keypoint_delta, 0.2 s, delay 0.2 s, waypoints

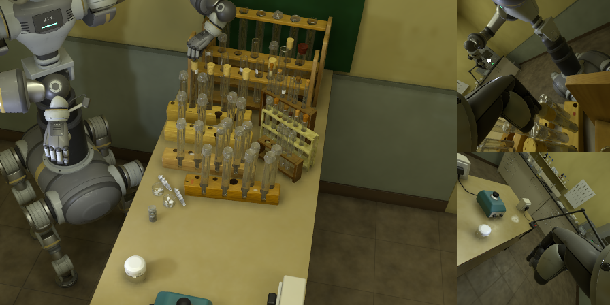R -411 1170 1146, -4 100 -8, 14 -7 -99, 0, tips 18 37 67, 15 39 104, 5 36 63, -9 34 55, -19 32 51. L -88 1244 1731, -12 99 -7, 83 14 55, 0, tips 18 -36 68, 15 -35 103, 5 -36 63, -8 -34 55, -19 -33 50. Camera 1501, 2 70 71, 100 -3 0

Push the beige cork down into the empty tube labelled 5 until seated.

R502499500499499500500499500t500500500i500501501m500500500r500500500l500500501 L502496502503501503496499498t500499500i498487504m500500500r500500500l500500500
